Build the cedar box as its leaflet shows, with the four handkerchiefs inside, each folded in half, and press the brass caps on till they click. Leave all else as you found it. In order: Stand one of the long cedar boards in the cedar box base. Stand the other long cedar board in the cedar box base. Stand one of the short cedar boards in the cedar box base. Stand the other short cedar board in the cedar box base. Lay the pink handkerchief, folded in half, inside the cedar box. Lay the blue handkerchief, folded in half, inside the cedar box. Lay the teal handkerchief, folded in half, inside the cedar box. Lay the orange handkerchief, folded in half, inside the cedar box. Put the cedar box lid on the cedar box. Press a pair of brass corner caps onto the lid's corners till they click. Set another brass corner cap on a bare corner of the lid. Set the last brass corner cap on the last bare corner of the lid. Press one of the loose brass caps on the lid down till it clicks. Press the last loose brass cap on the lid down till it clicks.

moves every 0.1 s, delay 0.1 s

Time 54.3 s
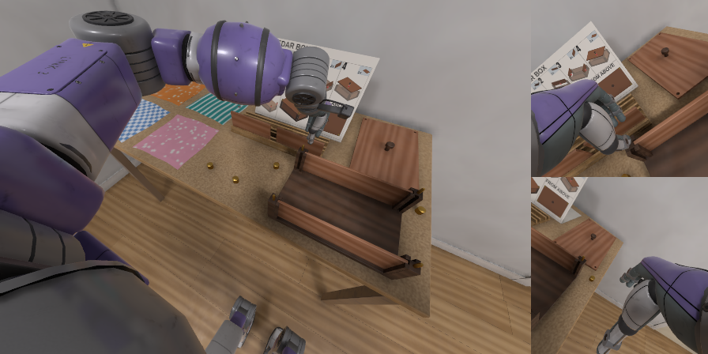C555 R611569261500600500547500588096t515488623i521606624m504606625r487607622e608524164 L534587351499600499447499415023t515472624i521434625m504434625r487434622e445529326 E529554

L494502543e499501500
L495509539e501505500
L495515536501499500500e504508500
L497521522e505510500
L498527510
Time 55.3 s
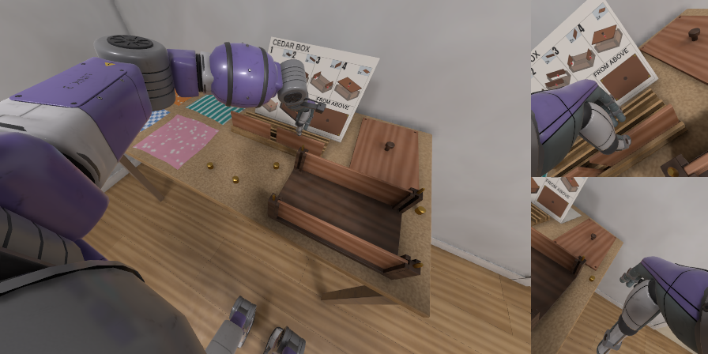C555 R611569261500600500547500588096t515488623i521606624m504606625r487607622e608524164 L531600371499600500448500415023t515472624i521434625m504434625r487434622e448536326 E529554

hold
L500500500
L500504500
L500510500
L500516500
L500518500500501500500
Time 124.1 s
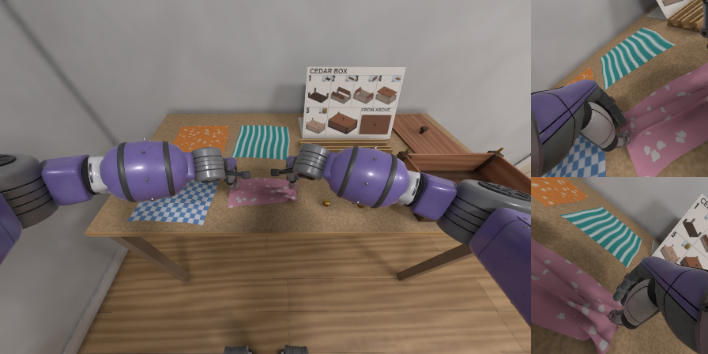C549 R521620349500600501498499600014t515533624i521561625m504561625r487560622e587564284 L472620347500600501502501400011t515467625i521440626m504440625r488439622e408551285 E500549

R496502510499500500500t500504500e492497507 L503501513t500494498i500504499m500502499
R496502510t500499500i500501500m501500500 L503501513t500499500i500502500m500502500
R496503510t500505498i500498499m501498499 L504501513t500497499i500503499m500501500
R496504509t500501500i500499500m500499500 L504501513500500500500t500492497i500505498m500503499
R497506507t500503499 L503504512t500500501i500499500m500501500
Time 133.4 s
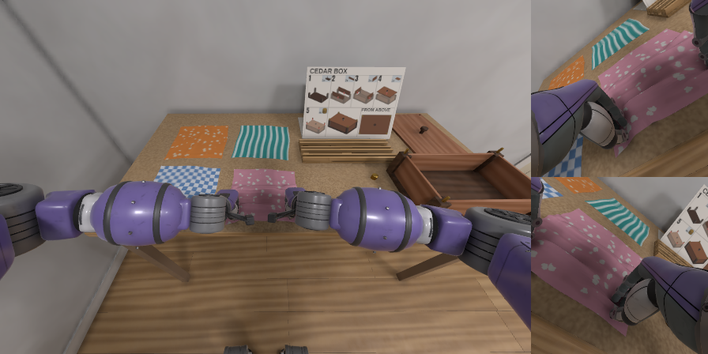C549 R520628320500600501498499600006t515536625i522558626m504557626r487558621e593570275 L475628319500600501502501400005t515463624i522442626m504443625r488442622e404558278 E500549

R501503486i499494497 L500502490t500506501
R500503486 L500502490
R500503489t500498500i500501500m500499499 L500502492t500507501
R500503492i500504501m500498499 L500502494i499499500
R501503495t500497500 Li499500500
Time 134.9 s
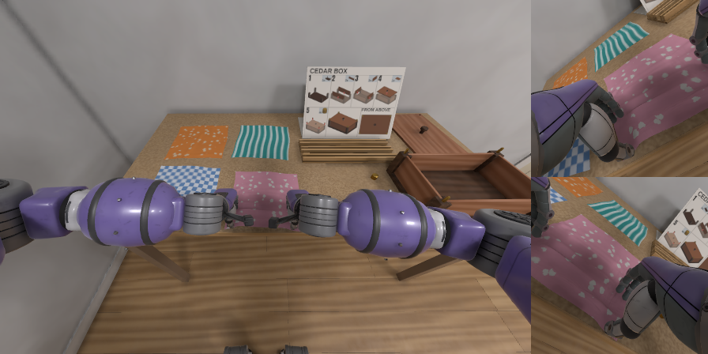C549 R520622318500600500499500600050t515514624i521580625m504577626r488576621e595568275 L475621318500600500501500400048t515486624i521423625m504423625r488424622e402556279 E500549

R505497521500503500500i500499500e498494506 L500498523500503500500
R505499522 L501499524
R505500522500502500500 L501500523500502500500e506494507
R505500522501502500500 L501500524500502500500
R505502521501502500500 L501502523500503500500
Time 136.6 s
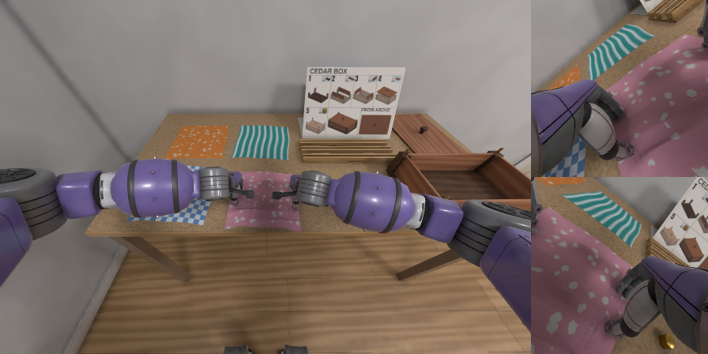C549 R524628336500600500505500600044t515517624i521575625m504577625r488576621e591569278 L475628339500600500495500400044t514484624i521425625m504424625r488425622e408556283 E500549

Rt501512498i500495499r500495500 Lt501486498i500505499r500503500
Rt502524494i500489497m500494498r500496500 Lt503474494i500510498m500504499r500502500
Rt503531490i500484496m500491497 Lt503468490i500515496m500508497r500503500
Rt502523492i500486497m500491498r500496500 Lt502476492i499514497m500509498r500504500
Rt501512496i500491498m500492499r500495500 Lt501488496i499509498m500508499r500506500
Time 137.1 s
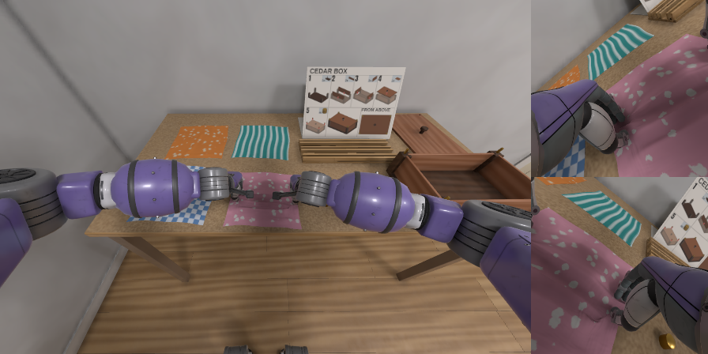C549 R524629336500600500505500600000t518547616i521558622m504566623r488569621e591569278 L475629338500600501495501400000t517452616i521441622m504434623r488431622e408557283 E500549

Rt500502501i500496500r500494500 Lt500499501r500506500
Rt499497503i500498501m500497501r500494500 Lt500504503i500503500r500506500
Rt499494504i500500501r500495500 Lt499507504i501500501m500501501r500505500
Rt499492504i500500501r500495500 Lt499509504i501499501r500504500
Rt499492504i500501501m500500501 Lt499508503i500498501m500500501r500503500
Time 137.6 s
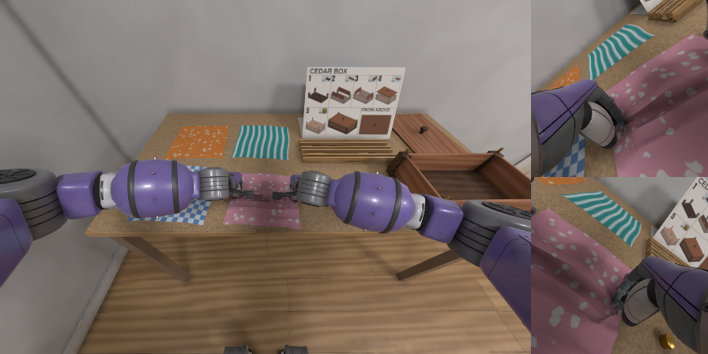C549 R524629336500600500505500600001t516544620i521558623m504561624r488560621e591569278 L475629339500600501495501400001t516457620i521442623m504439624r488440622e408557283 E500549

Rt499494503r500497500 Lt499506503i500498501r500503500
Rt499495502i500502501 Lt500505502i500498501m500499501
Ri500501501m500500501r500498500 Li500498501
R500501500i500501501 Lt500503501
Rt500498501
Rr500499500 Lt500502501i500498501
Rt500503500i500499500m500499500 Lt500498500i500501500m500501500
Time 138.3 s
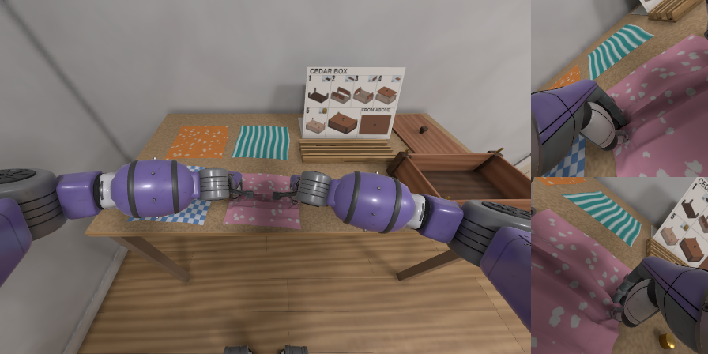C549 R524628336500600500505500600008t515536624i521558625m504560625r488556621e591569278 L475629339500600501495501400010t515464624i521440625m504438625r488443622e408556283 E500549

Rt501513496i500494498m500496499r500499500 Lt501488496i500506498m500504499r500501500
Rt503523490i499487495m501492497r500499500 Lt502478491i500512496m500507498
Rt503525488i499485494m501491497r500498500 Lt503476488i499514494m500508497
Lt502480490i499513495r500501500
hold
Ri499485494m500494498r500498500 Li500514495m500503499r500502500
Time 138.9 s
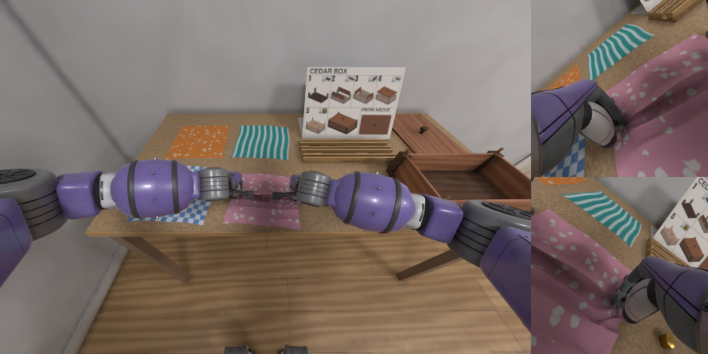C549 R524628336500600501505499600000t515548620i521553624m505556624r488554621e591569278 L475629339500600501495501400000t515455621i520443624m504445623r488444622e408557283 E500549

Lt503481491i500515494m501504499
Rm500492497 Li499515494
Rt504517492 Lt503481491m500505499r500502500
Li498515494m500505498
Rt504517491r500499500 Lt504480490i499516494
Rt504518491i498486494m501491497 Lm501506498
R501501499 L500499500
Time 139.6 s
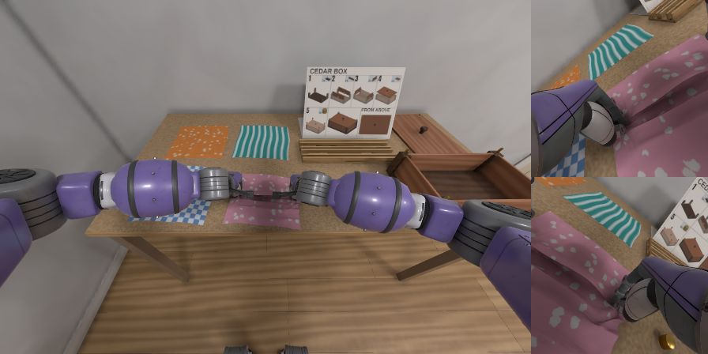C549 R524628336500600501505499600000t515549620i523553624m504556625r488551621e591569278 L475629339500600501495501400000t515454621i522444625m504445624r488447622e408556283 E500549

R501499499i497486494 L500497500i498516493r500501500
R501496500m500490496r500499500 L500495500t504479489m500506497e499494502
R501494500t504518490 L500493500i499517493
R500492500i497486493r500499500e502494503 L500493500
R500492501m501490495 L500493501
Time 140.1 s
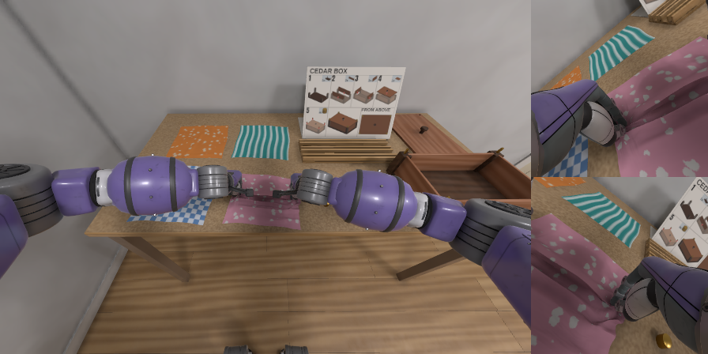C549 R524625336500600500505500600000t514550620i522552624m503556625r488550621e592567279 L475625338500600501495501400000t515454621i523445625m504446624r488448622e408554284 E500549

R500494501 L500494500r500501500
R500496500 L500496500m500506497
hold
hold
hold
R500497500 L500497500
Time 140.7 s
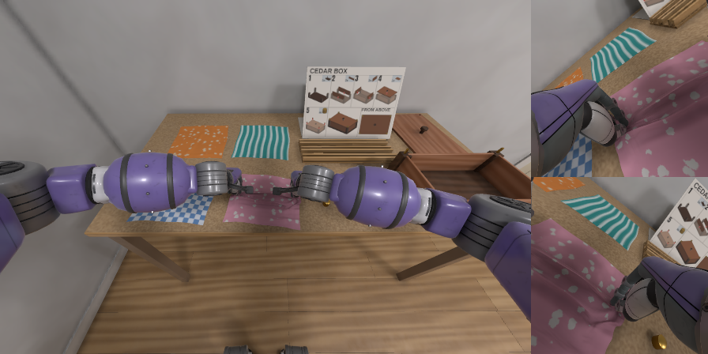C549 R524624336500600500505500600000t514550620i522552624m503556625r488550621e592566279 L475624338500600501495501400000t515454621i523445625m504446624r488449622e407553284 E500549

R500493500 L500493500
R500488500 L500488500
R500485500 L500485500
R500482500 L500481500
R500478500 L499478500
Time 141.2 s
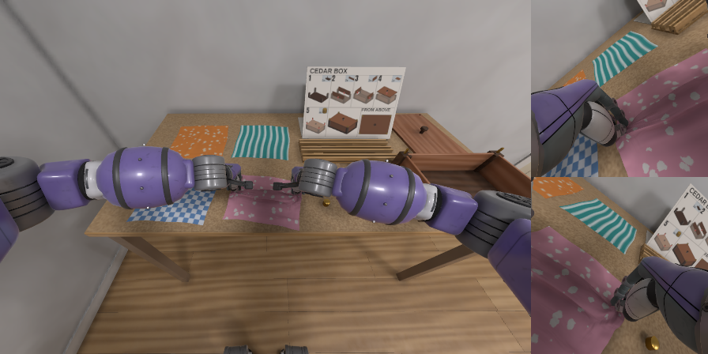C549 R524616336500600500505500600000t514550620i522552624m503556625r488550621e593564280 L475616339500600501495501400000t516454621i523445625m504447624r488449622e406550284 E500549

R500476501 L500477500e496485501
R500476501 L500477500
R500476502500499500500 L500476500
R500477502e502488505 L500477500499499500500
R500476502500499500500e502487506 L500476500
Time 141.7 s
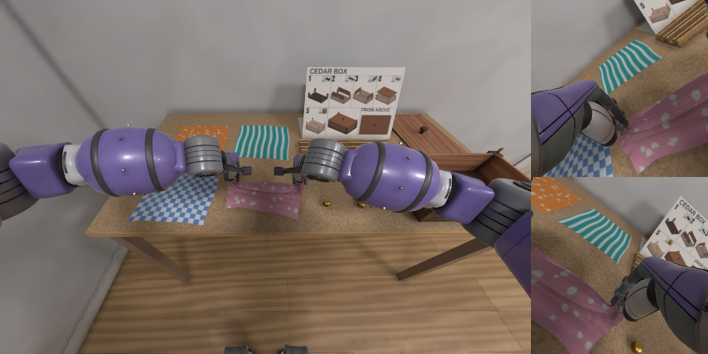C549 R524605336500600501504499600000t514550620i522552624m503556625r488550621e594559282 L475605339500600500495500400000t516454621i523445625m504447624r488449622e405544284 E500549

R500476502500499500500e502487505 L500476500500499500500
R500477502 L500476500500499500500
R500476502500499500500 L500475500500499500500
R500477502499498500500 L500477500500499500500
R500476502 L500476501500499500500
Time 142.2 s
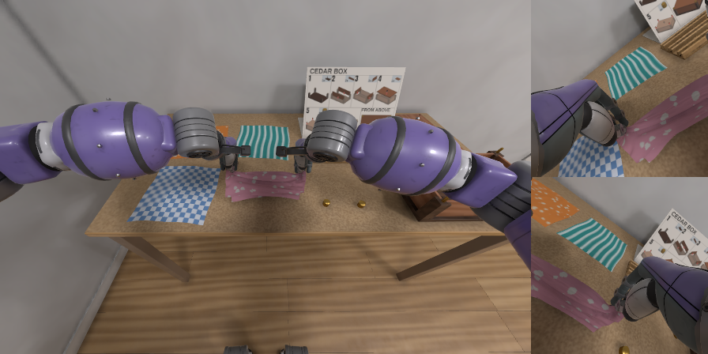C549 R525591338500600500502500600000t514550620i522552624m503556625r488550621e594552284 L475591338500600501498501400000t516454621i523445625m504447624r488449622e404538285 E500549

R500477502500499500500 L500477500499499500500e501486502
R500476502500499500500 L500476500499499500500e501485502
R500476502500499500500 L500476500500499500500e502486502
R500476503500499500500 L500476500500499500500
R500476503 L501476500500499500500
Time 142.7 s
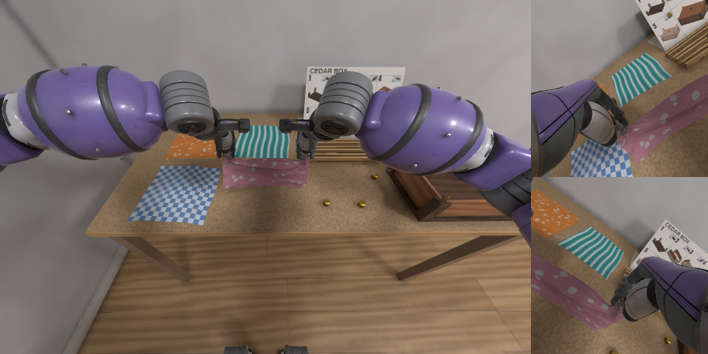C549 R525578339500600500500500600000t514550620i522552624m503556625r488550621e594547286 L475578339500600500500500400000t516454621i523445625m504447624r488449622e404531285 E500549

R500477502500499500500 L500477500500499500500
R500480502 L500480500500499501500
R500484502500499500500 L500483500500499500500
R500488501e500490502 L500488500500499500500
R500491501 L499491500
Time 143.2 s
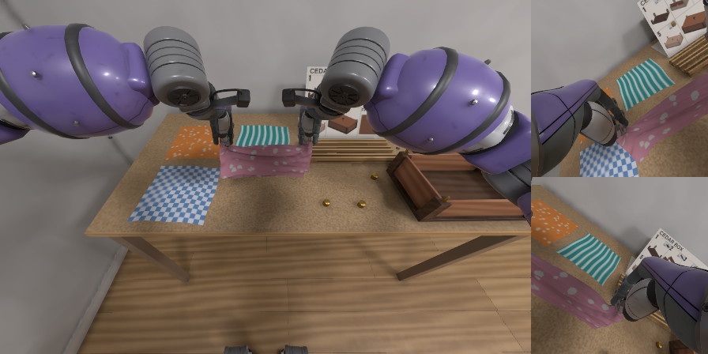C549 R524569339500600500499500600000t514550620i522552624m503556625r488550621e593542288 L475569338500600500501500400000t515454621i523445625m504447624r488449622e405527286 E500549

R500495500 L500495500
hold
hold
hold
hold
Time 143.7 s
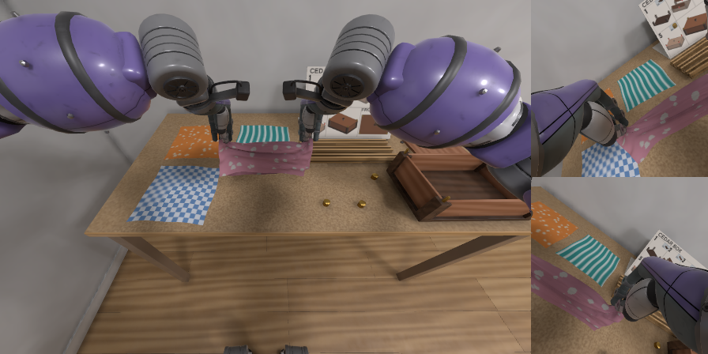C549 R524568339500600500499500600000t514550620i522552624m503556625r488550621e593540288 L475568338500600500501500400000t515454621i523445625m504447624r488449622e405526286 E500549

hold
hold
hold
hold
hold
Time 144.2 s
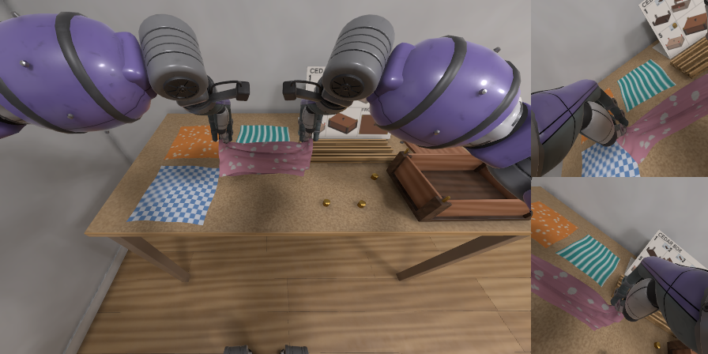C549 R524568339500600500499500600000t514550620i522552624m503556625r488550621e593541288 L475568338500600500501500400000t515454621i523445625m504447624r488449622e405526286 E500549

hold
hold
B500498500
B500495500
B500493500
R502500500500499500500 B500491500
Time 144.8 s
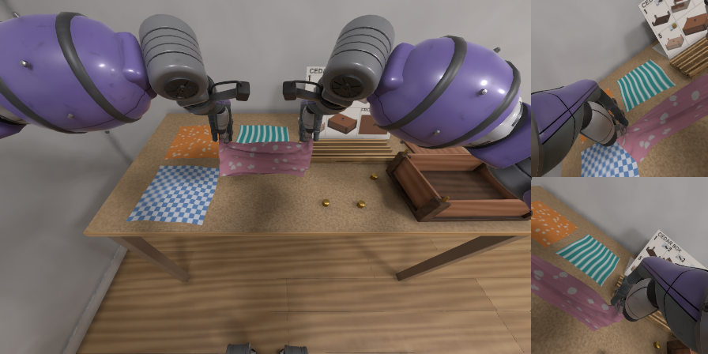C549 R524568339500600500499500600000t514550620i522552624m503556625r488550621e593541288 L475568338500600500501500400000t515454621i523445625m504447624r488449622e405526286 E500549

B500489500
R500500500 B500488500
B500485500
B500483501
B500481501
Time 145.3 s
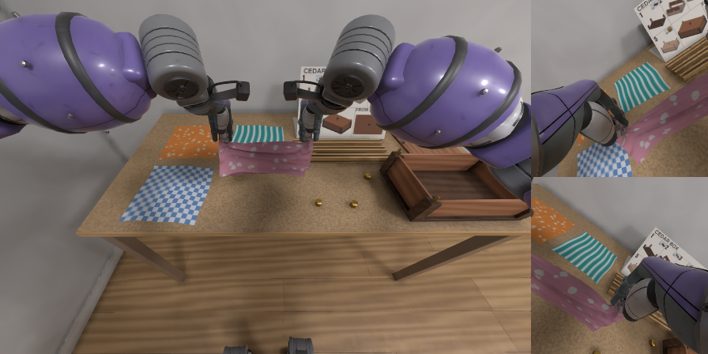C549 R525568339500600500498500600000t514550620i522552624m503556625r488550621e594541288 L475568338500600500501500400000t515454621i523445625m504447624r488449622e405526286 E500549

B500480500
B500478500
B500476500
B500474501
B500472501
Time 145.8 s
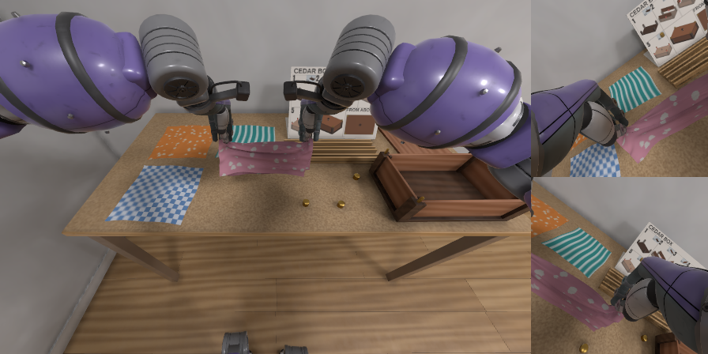C549 R525568339500600500498500600000t514550620i522552624m503556625r488550621e592541288 L475568338500600500501500400000t515454621i523445625m504447624r488449622e403526286 E500549

B500470500
B500469500
B500468500
B500467501
B500466501
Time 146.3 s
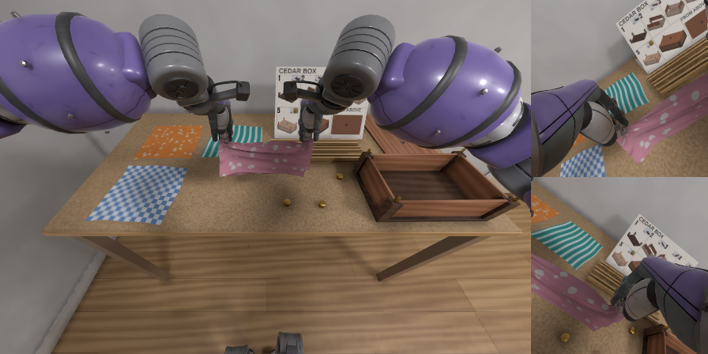C549 R524568339500600500498500600000t514550620i522552624m503556625r488550621e593541288 L475568338500600500501500400000t515454621i523445625m504447624r488449622e405526286 E500549

B500465501
B500463500
B500462500
B500462501
B500461501
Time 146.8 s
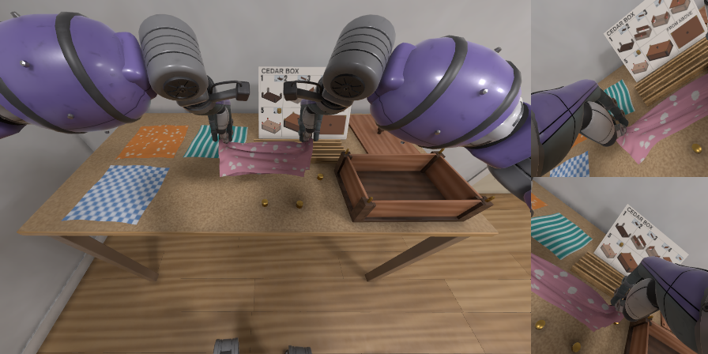C549 R524568339500600500498500600000t514550620i522552624m503556625r488550621e593541288 L475568338500600500501500400000t515454621i523445625m504447624r488449622e405526286 E500549

B500460501
B500459500
B500459500
B500458501
B500459501
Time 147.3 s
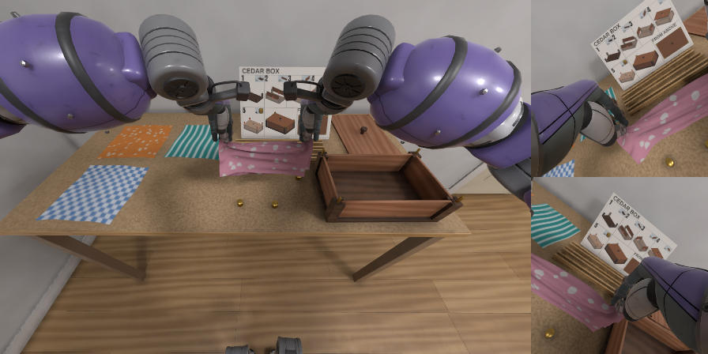C549 R524568339500600500498500600000t514550620i522552624m503556625r488550621e593541288 L475568338500600500501500400000t515454621i523445625m504447624r488449622e405526286 E500549

B500459501
B500459500
B500458501
B500458501
B500459501
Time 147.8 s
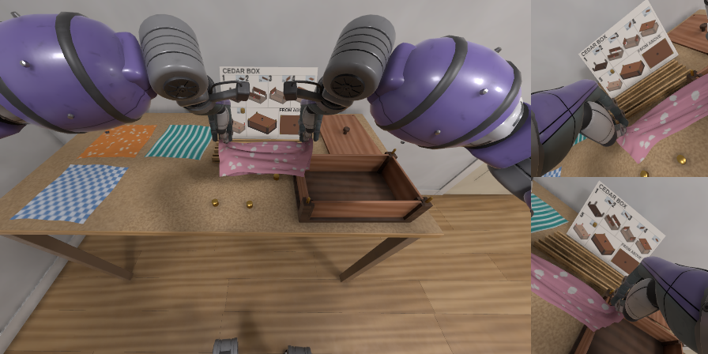C549 R524568339500600500498500600000t514550620i522552624m503556625r488550621e591541288 L475568338500600500501500400000t515454621i523445625m504447624r488449622e402526286 E500549

B500460500
B500460500
B500461501
B501462501
B501462500
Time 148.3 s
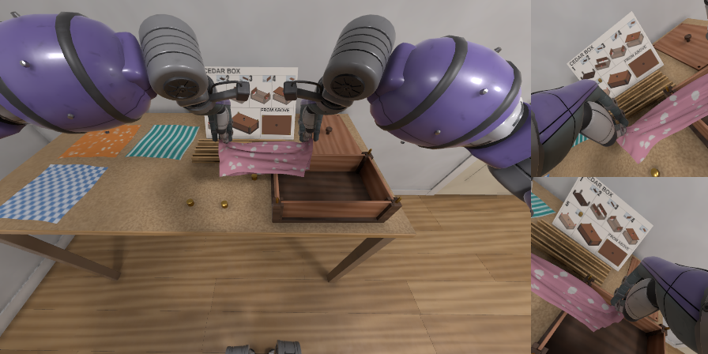C549 R524568339500600500498500600000t514550620i522552624m503556625r488550621e593541288 L475568338500600500501500400000t515454621i523445625m504447624r488449622e405526286 E500549

B500464500
B500465501
B500466501
B500467500
B500468500
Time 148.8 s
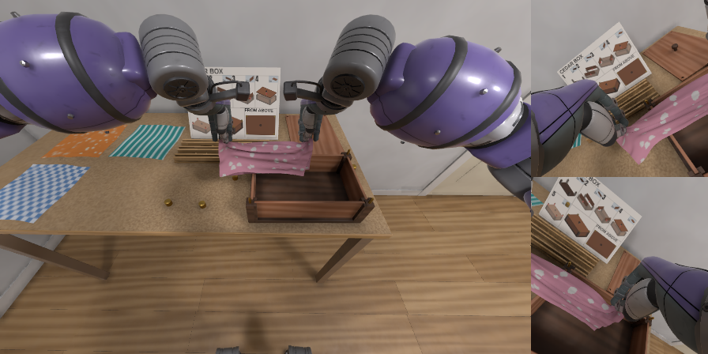C549 R525568339500600500498500600000t514550620i522552624m503556625r488550621e593541288 L475568338500600500501500400000t515454621i523445625m504447624r488449622e405526286 E500549

B500471501
B500472501
B500473500
B500475500
B500477500
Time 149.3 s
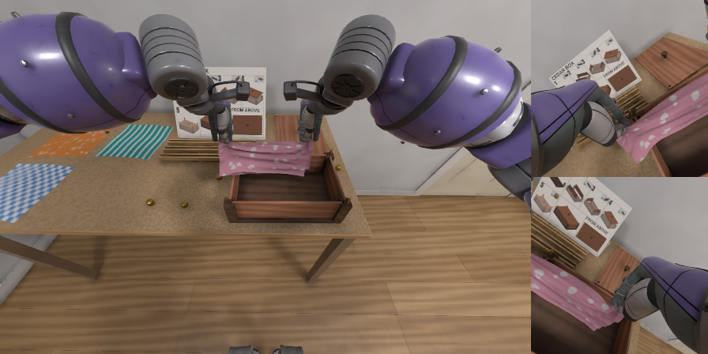C549 R524568339500600500498500600000t514550620i522552624m503556625r488550621e593541288 L475568338500600500501500400000t515454621i523445625m504447624r488449622e404526286 E500549

B500479501
B500481501
B500483500
B500484500
B500486500
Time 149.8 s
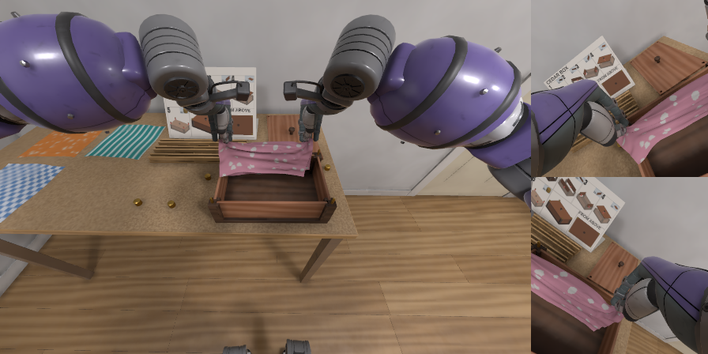C549 R524568339500600500498500600000t514550620i522552624m503556625r488550621e593541288 L475568338500600500501500400000t515454621i523445625m504447624r488449622e405526286 E500549

B500489500
B500491500
B500493500
B500495500
B500497500
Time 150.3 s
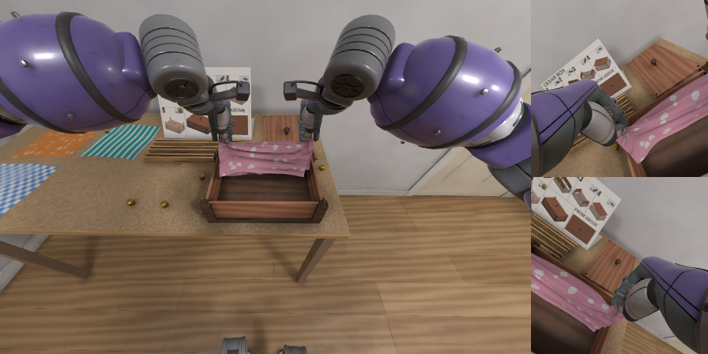C549 R524568339500600500498500600000t514550620i522552624m503556625r488550621e593541288 L475568338500600500501500400000t515454621i523445625m504447624r488449622e405526286 E500549

hold
hold
R499502497 L499502497
R499504494 L499504495
R499507491 L499507491
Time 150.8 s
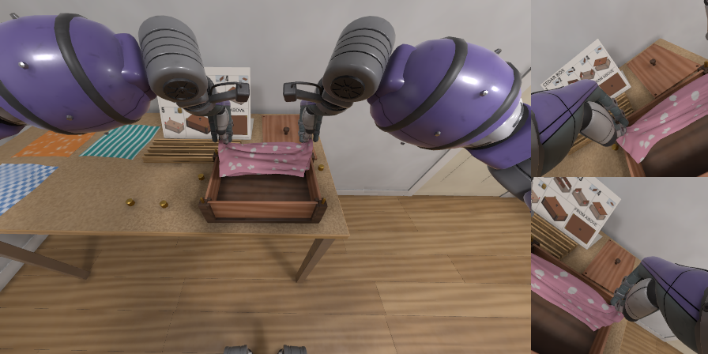C549 R524569338500600500498500600000t514550620i522552624m503556625r488550621e594541288 L475569337500600500501500400000t515454621i523445625m504446624r488449622e404527285 E500549

R499509488500501500500 L498509489
R498511485 L498512486500501500500
R497513482 L497514483
R497516481 L497516482
R498517483499501500500 L497517484
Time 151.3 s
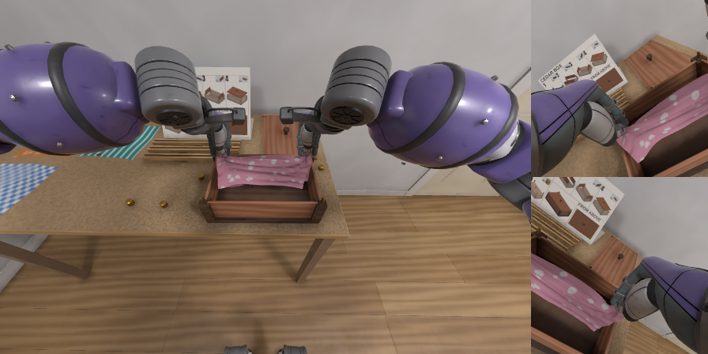C549 R523575330500600501499499600000t514550620i522552624m503556625r488550621e595545286 L474575330500600500501500400000t515454621i523445625m504447624r488449622e401530283 E500549

R498519486 L498519488
R498520489 L499521491
R499523493 L500523493
R500524496 L500523496e499507499
R501521498e502507496 L500521498e499506499
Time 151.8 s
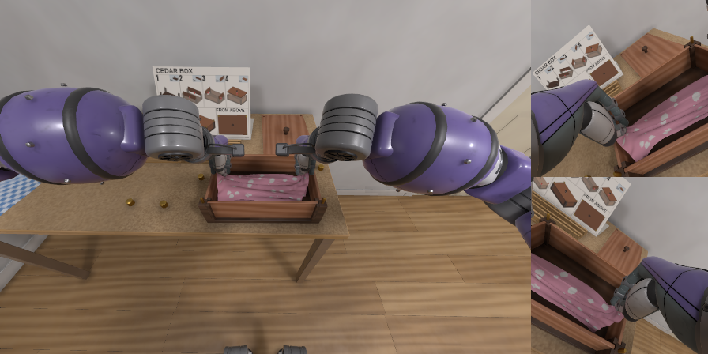C549 R523586325500600500500500600000t514550620i522552624m503556625r488550621e596551284 L473586325500600500501500400000t515454621i523445625m504447624r488449622e399536281 E500549

R500517498e502505497 L500516499
R500512499e501504497 L499513498
R500509499 L500509499
R500505500 L500504500
L500502500
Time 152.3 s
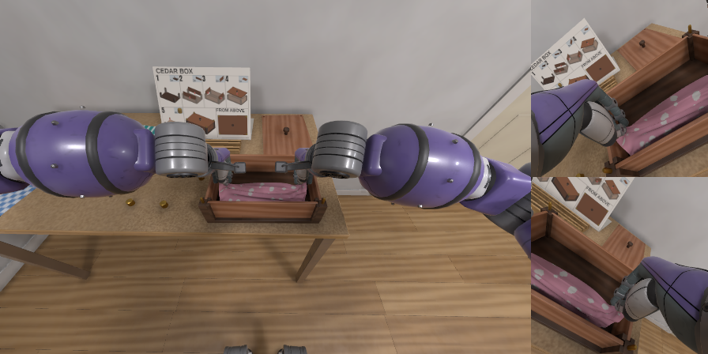C549 R523593324500600499500501600000t514550620i522552624m503556625r488550621e596553282 L473593324500600500500500400000t515454621i523445625m504447624r488449622e400538281 E500549

hold
hold
hold
hold
hold
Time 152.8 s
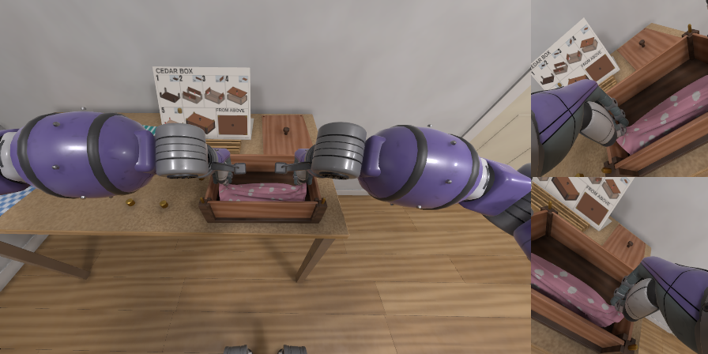C549 R523593324500600500500500600000t514550620i522552624m503556625r488550621e596553282 L473593324500600500501500400000t515454621i523445625m504447624r488449622e399538281 E500549

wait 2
R500502501 L500502502
R500505503 L500505504
R500508506 L500508506
R500509508501500500500 L500509508
R501510509 L500509509501501500500
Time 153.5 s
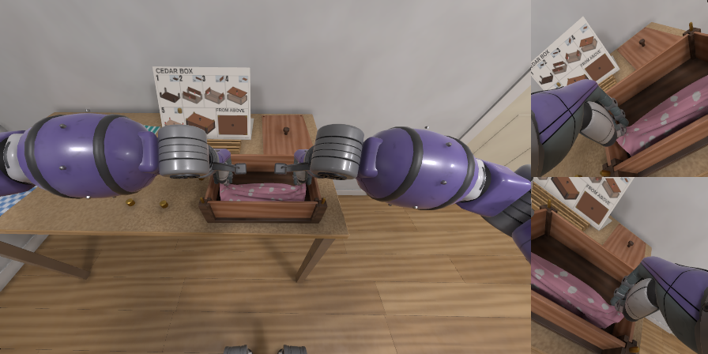C549 R522595326500600500500500600000t514550620i522552624m503556625r488550621e596555282 L473595326500600500501500400000t515454621i523445625m504447624r488449622e400540281 E500549

R501510509501500500500 L500509509
R500509510502500500500 L500509509502500500500
R500508510503500500500 L500509510
R500508511 L500508510502500500500
R500509510502500500500 L500508511503500500500
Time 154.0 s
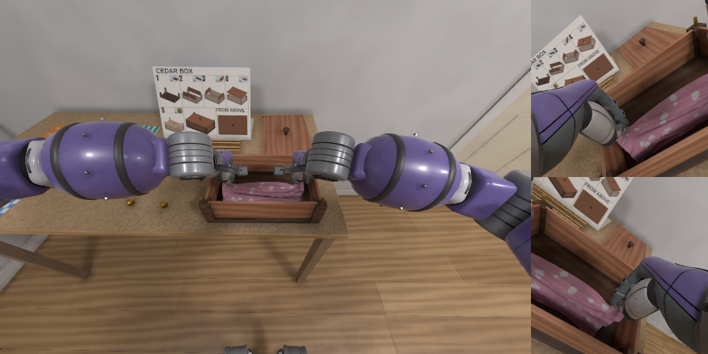C549 R523600331500600503500497600000t514550620i522552624m503556625r488550621e595557282 L473600331500600502500502400000t515454621i523445625m504447624r488449622e401542282 E500549

R500509510502500500500 L500509510
R500508509502500500500 L500509510502500500500
R500508510502500500500 L501509509502500500500
R500509509502500500500 L500509509502500500500
R501510509503500500500 L500510509502500500500
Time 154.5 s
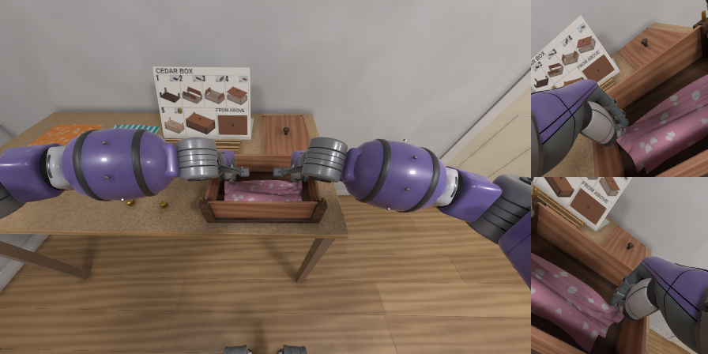C549 R523604337500600506500494600000t514550620i522552624m503556625r488550621e594559282 L473604337500600506500506400000t515454621i523445625m504447624r488449622e403545283 E500549

R501510508 L500509509503500500500
R500510509502500500500e498501501 L500509509
R500510509502500500500 L500510509502500500500
R500509510503500500500 L500510509502500500500
R500509509 L500509508502500500500
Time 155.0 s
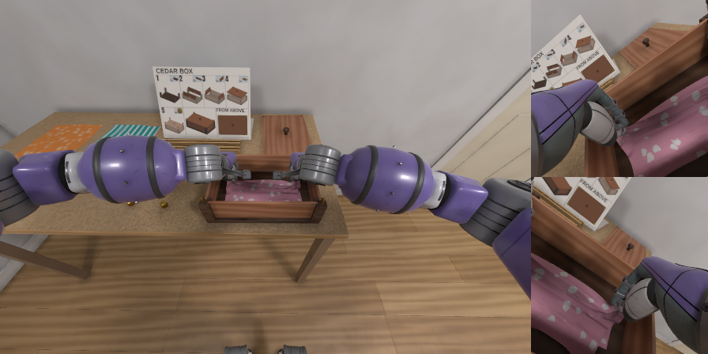C549 R523610342500600510500490600000t514550620i522552624m503556625r488550621e593561282 L473610342500600510500510400000t515454621i523445625m504447624r488449622e405549283 E500549

R500508507502500500500 L500507507502500499500
R500506505 L500506505
L500503503501500500500
Le501497502
L500500500
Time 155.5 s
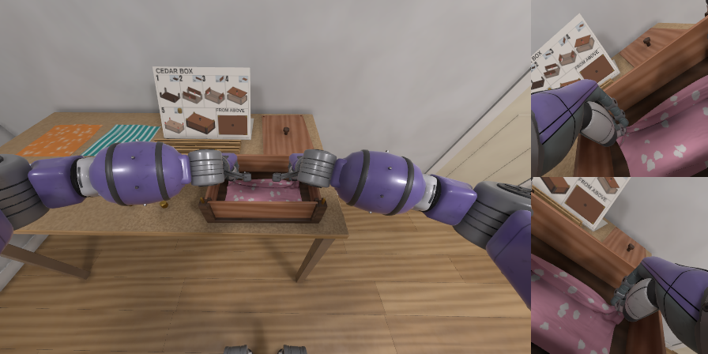C549 R523613345500599512500488599000t514550620i522552624m503556625r488550621e592562282 L473613345500599512500512401000t515454621i523445625m504447624r488449622e406550284 E500549

hold
R500500500
R500502501 L500502501
R500504503501500500500 L500504503
R500506505 L500506505501500500500
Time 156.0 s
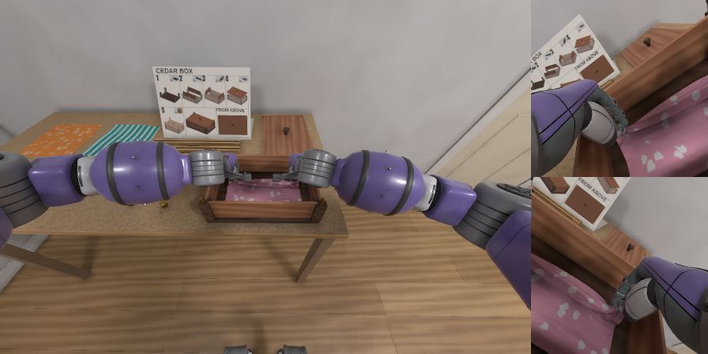C549 R523614346500599513500487599000t514550620i522552624m503556625r488550621e591562282 L473614346500599513500513401000t515454621i523445625m504447624r488449622e406550284 E500549

R500507506501500500500 L500507506
R500508507502500500500 L500508506502500500500
R500508507 L499507507
R500508506501500500500 L499508507502500500500
R500508506501500500500 L500508507
